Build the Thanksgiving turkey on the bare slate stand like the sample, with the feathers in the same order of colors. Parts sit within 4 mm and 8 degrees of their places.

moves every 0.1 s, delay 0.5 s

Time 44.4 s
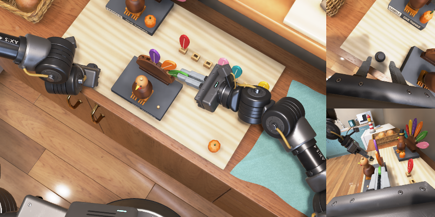C574 R515783355421536549553500585005e605760269 L451806366511588547598500478050e393710350

R513494492 L502513508500500500460
R521492489499500498500 L501506503500500500460
R526492489497500495500 L501502501500500500460
R528495496493500490500 L500500500501500500467
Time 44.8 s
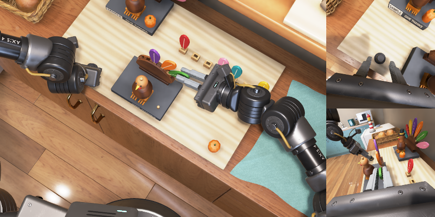C574 R515783355421537549553499585028e605760269 L451811369511588547598500478050e393715350

R526500504491500486500
R522503511490500484500
R519505512490500484500 L500499500
R517505513490500484500 L500493499
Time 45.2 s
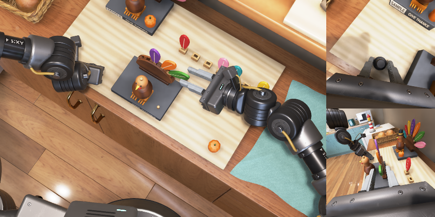C574 R521781352422538549553499585030e611756265 L452816372511588547598500478026e394718350

R518506512490501484500 L502485498
R517505513490501483500 L508475496
R517505513489500483500 L514468493e518475506
R517505513489500484500 L520463490e529467507
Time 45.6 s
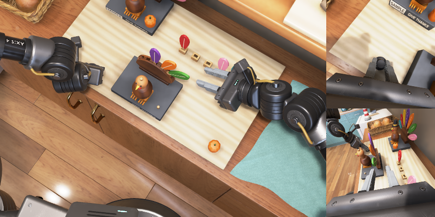C574 R531781354431558543553500585030e612743273 L452816372511587548598500478022e394718350

R518505513490500484500 L525460487e534465506
R518504513491500485500 L530459485e540466505
R518503512493500487500e473469521 L532461483e543466502
R515503510495501491500e479475515 L533464483e544467499
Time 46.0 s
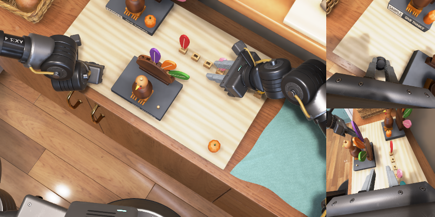C574 R538783359447577534553499585030e605730284 L454808371511587548598500478022e396711351

R513501508496501494500e484482510 L535465482e549460494
R507500504 L538468480e554457489
R503499501500500498500 L539473479e553463486
R501500499 L537482480e546474486
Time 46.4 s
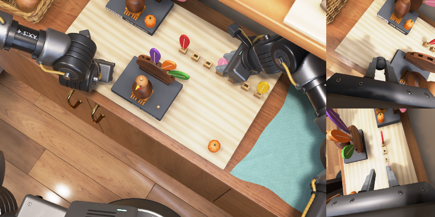C574 R545785365464591522553500585030e594719295 L464792365511587548598500478022e411697353

L532490484e541479485
L520501490e529489490
L509508495
L502509498
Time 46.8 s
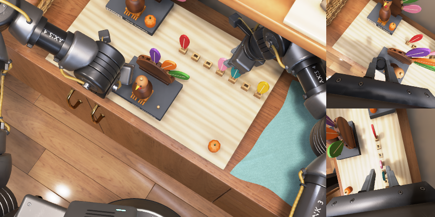C574 R549786367471594518554500584030e590714297 L477780359511587548598500478022e427685351

L500504500
hold
hold
hold
